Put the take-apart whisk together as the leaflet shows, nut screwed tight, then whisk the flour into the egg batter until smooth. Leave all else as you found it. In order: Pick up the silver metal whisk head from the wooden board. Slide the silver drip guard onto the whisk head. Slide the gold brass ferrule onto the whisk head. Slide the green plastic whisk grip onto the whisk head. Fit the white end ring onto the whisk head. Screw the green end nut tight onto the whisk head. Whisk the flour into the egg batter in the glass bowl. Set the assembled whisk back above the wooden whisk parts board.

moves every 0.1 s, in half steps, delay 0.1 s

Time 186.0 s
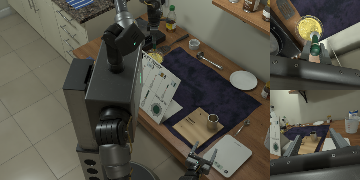C548 R577839471548501588588501452080e493827373 L526836661501600500493500400024e473732652

L421498573e455486487
L379494488e413468471
L436492410e435474476
L528494387
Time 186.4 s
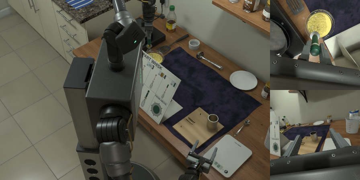C548 R577839472548501588588500452080e493827373 L512837670501600500494500400024e469731651

L599500458
L608504550
L529504605
L432502594e470490491
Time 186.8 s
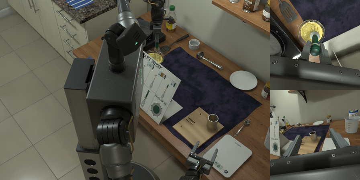C548 R578839471548501588588501452080e493827373 L529837666500600499493499400024e476734653

L389494506e421472476
L414492416e420472472
L511494392e487494495
L596498435e560524521
